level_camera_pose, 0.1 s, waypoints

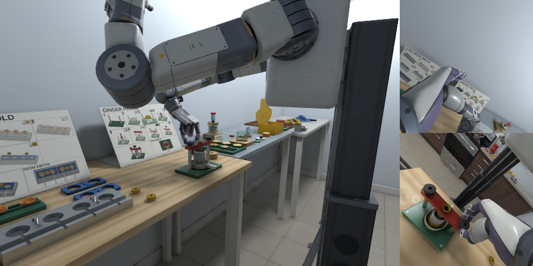R -39 223 959, 1 100 0, 92 -1 -39, 21, tips 16 29 124, 24 65 125, 6 67 124, -10 43 56, -22 42 51. L -219 -237 818, 17 34 92, 98 -9 -15, 96, tips 15 12 123, 21 -106 124, 4 -106 125, -13 -107 122, -28 -104 102. Base. Camera 368, 0 19 98, 100 -1 0
R490556490501600500592499461021t500500500i500500500m500500500r500500500l500500500 L445441454517534592598491485096t500500500i500500500m500500500r500500500l500500500 B500500500

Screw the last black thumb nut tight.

R491556489500600500561500421008t502521493i497490497m500494498l501499501
